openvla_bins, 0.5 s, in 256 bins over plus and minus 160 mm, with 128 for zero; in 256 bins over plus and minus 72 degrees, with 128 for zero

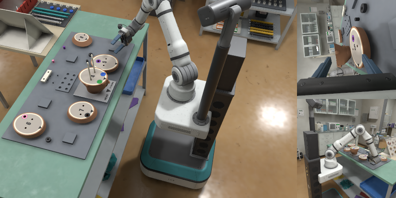R -204 -312 1730, -63 72 -29, 10 44 89, 80. Base. Camera 1293, 3 -61 -79

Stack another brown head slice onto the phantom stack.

127 137 139 121 127 129 185 128 128 128
